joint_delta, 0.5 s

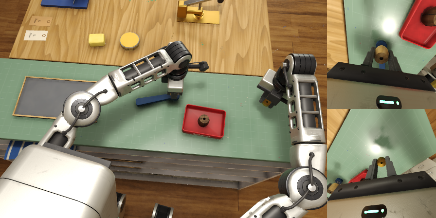R joints 106 41 -101 54 -80 97 -147, 561 -362 96, 0 0 -100, -35 -94 0, 23. L joints 102 -14 -110 33 116 -88 -34, 546 -59 51, 0 0 -100, -98 -20 0, 36. Torso joints 353. Base. Camera 140 -127 843, 38 10 -92, 26 -97 0

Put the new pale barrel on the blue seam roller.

R500500500500500500500477 L483501499505489515499516
